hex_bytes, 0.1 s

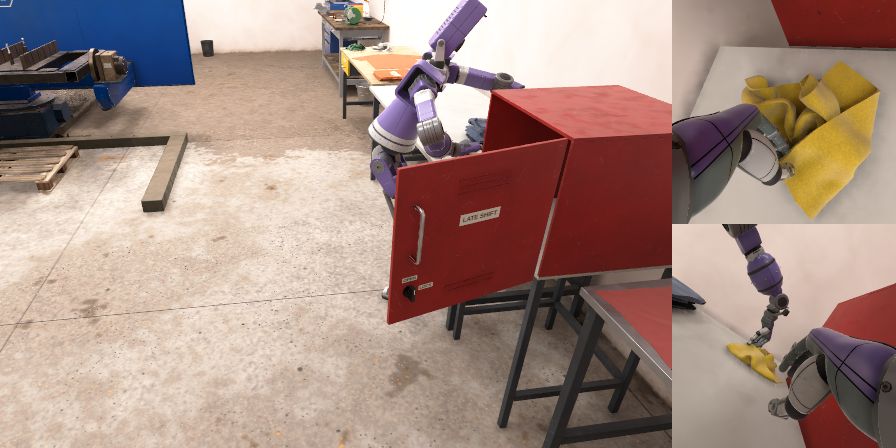R 660 835 2044, 63 77 10, 76 -64 12, 41, tips 15 19 124, 21 75 125, 4 75 125, -13 76 122. L 1005 886 2179, -39 89 25, -75 -46 47, 6, tips 15 -35 124, 21 -57 125, 4 -57 125, -13 -57 122. Base. Camera 1742, 0 50 87, 100 0 0

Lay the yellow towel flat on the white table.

80080080080080080092D8008008008008008008008008008008008008047FC802800800800F967F382A80D8007E980D8008008008007DF800800800800
